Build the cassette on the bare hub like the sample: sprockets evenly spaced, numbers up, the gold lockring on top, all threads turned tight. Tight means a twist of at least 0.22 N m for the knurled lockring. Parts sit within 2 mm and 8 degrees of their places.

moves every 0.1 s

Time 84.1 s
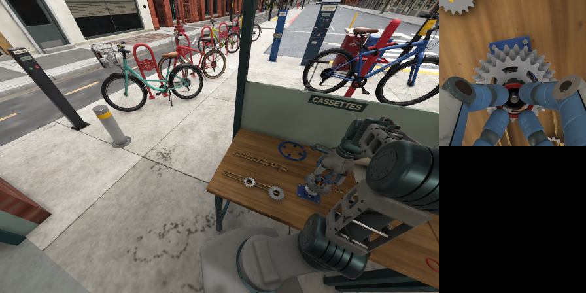C546 R612642339500600500598500518022t500481657i522500657m500522658r481500657e577553282 E488545

R500504500
R500504500
R500504500
R500504500
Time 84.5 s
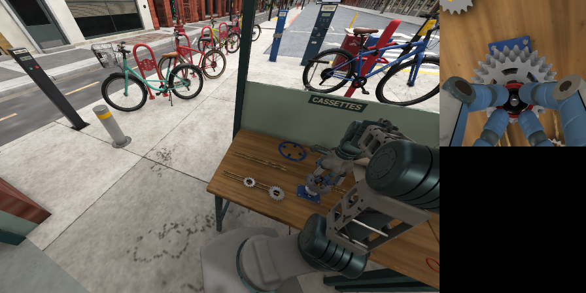C546 R612644339500600500598500517022t500481657i522500657m500522658r481500657e578553282 E488545

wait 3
Rt500508497i489500495m500488495r510500495
Rt500500498i497500497m500496497r502500497
Rt500492500i505500500m500505499r492500500
Rt500489500i508500500m500509499r489500500
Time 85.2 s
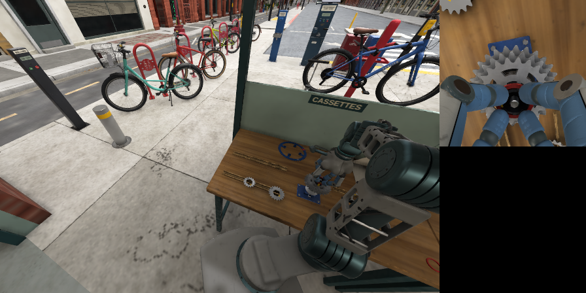C546 R613645339500600500598500517023t500479657i522500656m500522657r480500656e578553282 E488545

Rt500489501i509500501m500510501r488500501
Rt500495501i506500501m500506501r493500501
Rt500498500i502500500
hold
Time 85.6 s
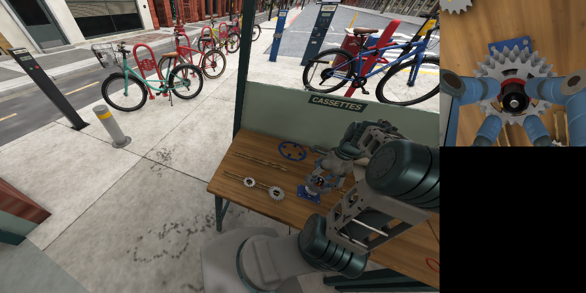C546 R613645339500600500598500517042t500469658i530500657m500530658r469500658e578553282 E488545

R499496500t500488500i512500500m500512500r488500500
R499489500t500483500i517500500m500517500r483500500
R491486500
R476487500
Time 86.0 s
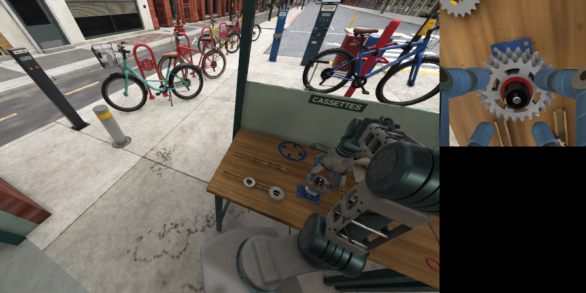C546 R610641339500600500598500517073t500454658i545500658m500545658r455500658e576553281 E488545

R462492500e489498485
R454498500
R454507499
R455515500
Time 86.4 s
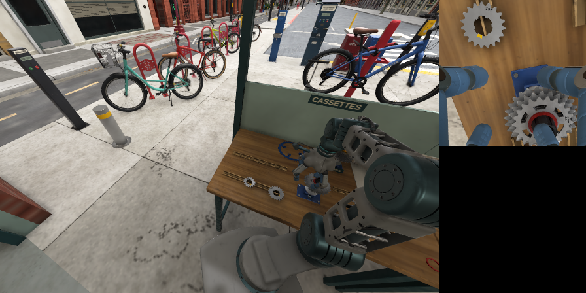C546 R594640339501600500598499517076t500452658i547500657m500547658r453500658e571552275 E488545

R458524500
R463531500
R469533500
R474531500
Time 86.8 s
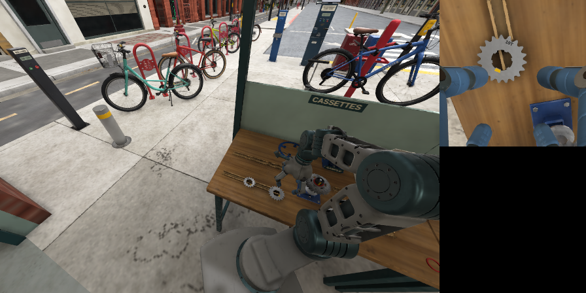C546 R576654339500600500598500517076t500452658i547500657m500547658r452500658e570552277 E488545

R480526499
R486520499e504501511
R491514500e505501508
R494509499e502501505
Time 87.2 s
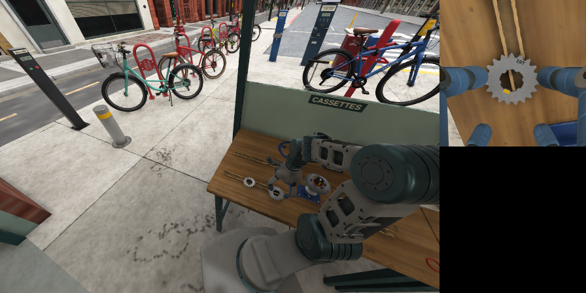C546 R571662339500600500598500517076t500452658i547500657m500547658r452500658e570552283 E488545

R496505501e501501502
hold
hold
R500499500
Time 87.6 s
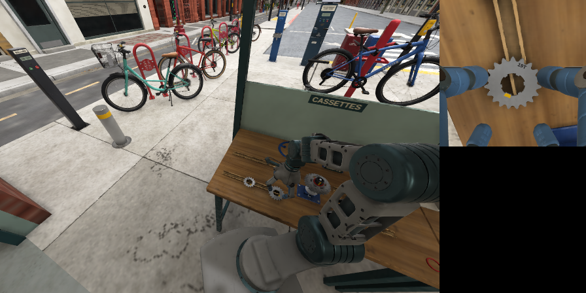C546 R570663339500600500598500517076t500452658i547500657m500547658r452500658e571552283 E488545

hold
R500501500
R500507500
R500514500
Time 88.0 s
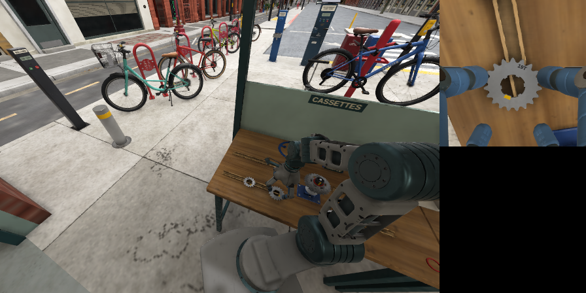C546 R570665339500600500598500517076t500452658i547500657m500547658r452500658e571553284 E488545

R500520500
R500521500
R500518500
R500514500e502506509
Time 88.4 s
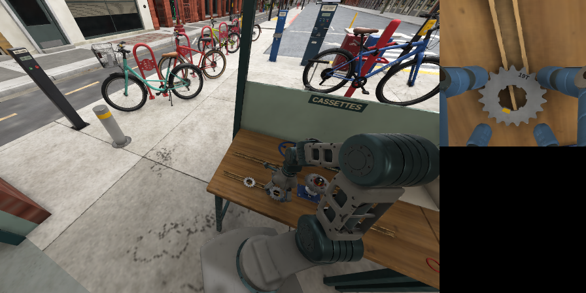C546 R570673339500600500598500518076t500452658i547500657m500547658r452500658e571554291 E488545

R500510500
R500506499
hold
hold
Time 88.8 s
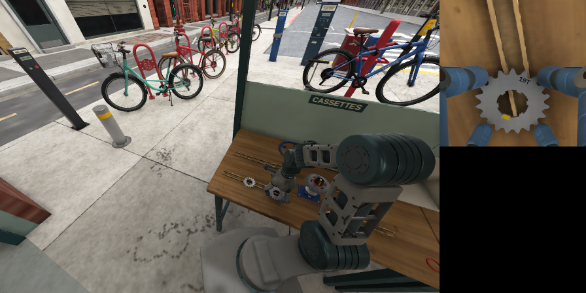C546 R570675339500600500598500517076t500452658i547500657m500547658r452500658e571555292 E488545

R500500500t500506500i494500500m500494500r506500500
Rt500512500i488500500m500488500r512500500
Rt500512500i488500500m500488500r512500500
Rt500501499i497500499m500498499r503500499
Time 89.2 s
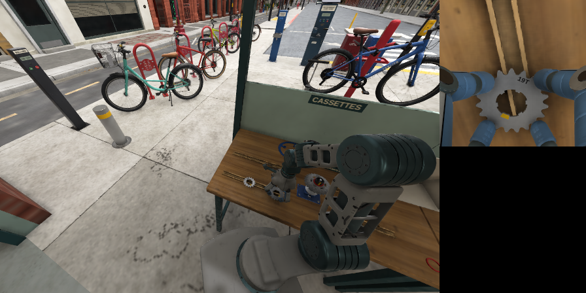C546 R570675340500600500598500517060t500462658i541500658m500541658r460500658e571555292 E488545

Rt500500499i495500498m500494498r504500498
Rt500506498i488500497m500488497r511500497
Rt500508498i487500497m500487497r512500497
Rt500508498i488500497m500488497r513500497
Rt500508498i487500496m500488496r514500496
hold
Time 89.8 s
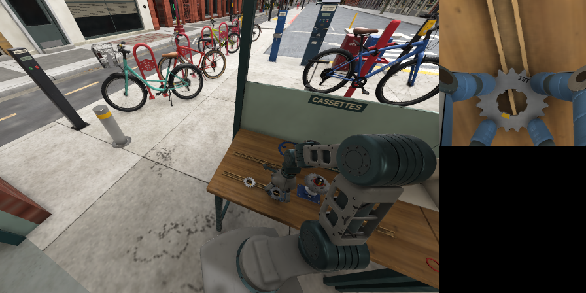C546 R570675340500600500598500517056t500462657i538500657m500537657r461500657e571555292 E488545

hold
R500498500
R500492500500501500500
R503481500500506500500
R508471500500512500500
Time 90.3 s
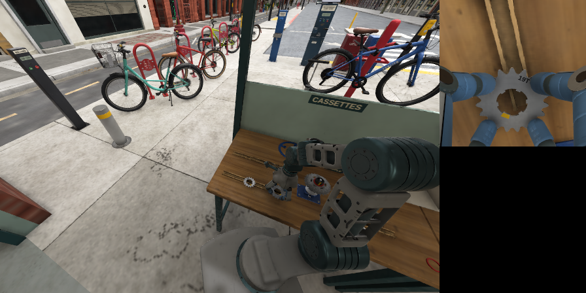C546 R571671339500600500599500514056t500462657i538500657m500537657r461500657e571554289 E488545

R517462500500519500500
R524456500500524500500
R528454501500526500500
R530456501499527500500
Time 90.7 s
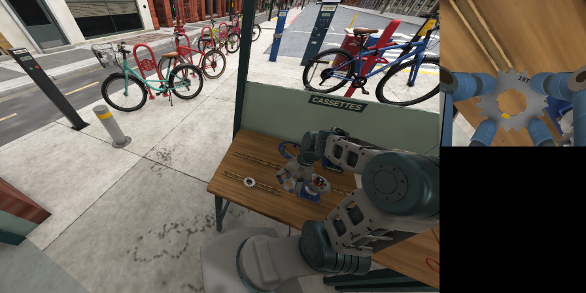C546 R581651340500600501597500478056t500462657i538500657m500537657r461500657e572552277 E488545

R535462501499527500500
R541469501499527500500
R548480501500527500500
R550490501500526500500e513503509
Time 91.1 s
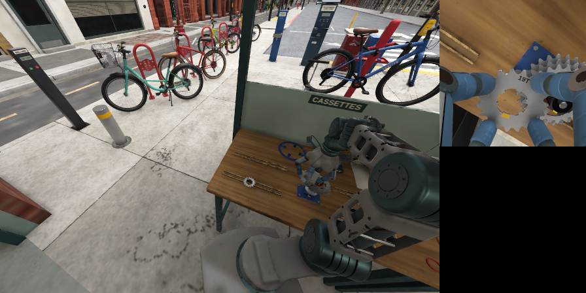C546 R599640340499600501581501442056t500462657i538500657m500537657r461500657e574552275 E488545

R545499500499520499500e515504511
R535504500500513499500
R521507501500506499500
R511509500
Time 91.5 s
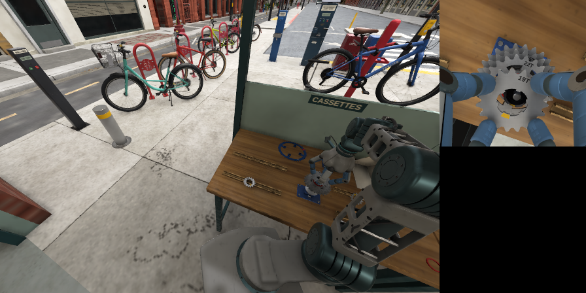C546 R612641340499600500570500429056t500462657i538500657m500537657r461500657e579554279 E488545

R505507500
R501504500
hold
hold
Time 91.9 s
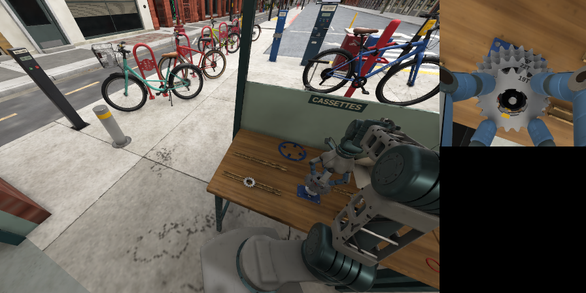C546 R613643340500600500570500429056t500462657i538500657m500537657r461500657e580554280 E488545

R500500500
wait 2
R500502500500501500500
R500504500
R500504500
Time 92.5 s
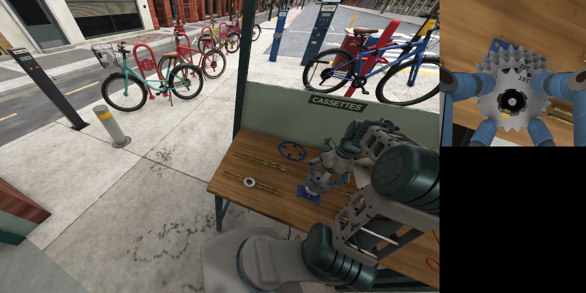C546 R613644340500600500570500429056t500462657i538500657m500537657r461500657e580554281 E488545

R500503500
R500503499
R500504500
hold
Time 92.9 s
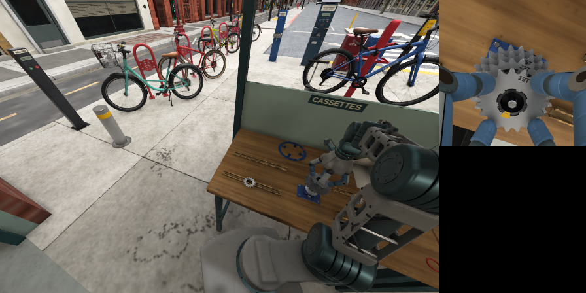C546 R613645340500600500570500429056t500462657i538500657m500537657r461500657e580554281 E488545

hold
hold
R500503500
R500506500
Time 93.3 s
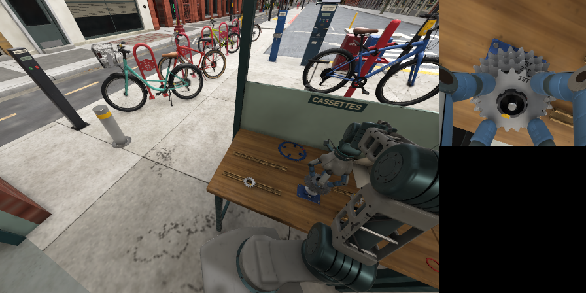C546 R613646340500600500570500429056t500462657i538500657m500537657r461500657e580554281 E488545

R500507500
R500507500
R500505500
R500503500
